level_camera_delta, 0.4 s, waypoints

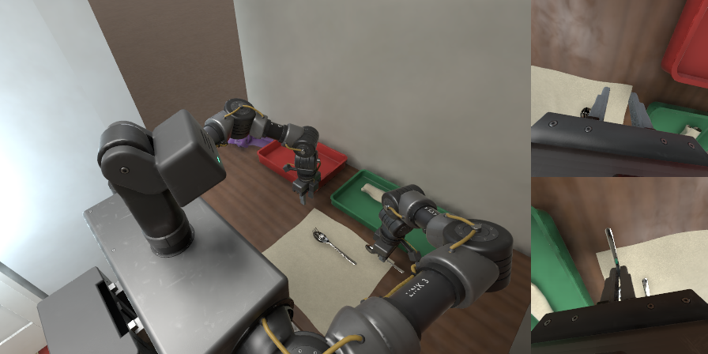R 314 862 493, 4 100 4, -74 5 -67, 5. L 90 846 756, 2 100 2, 73 -3 68, 34. Base. Camera 1755, -6 68 73, 100 9 0

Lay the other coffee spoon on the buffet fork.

R381498568499498502499 L500500500 B500500500
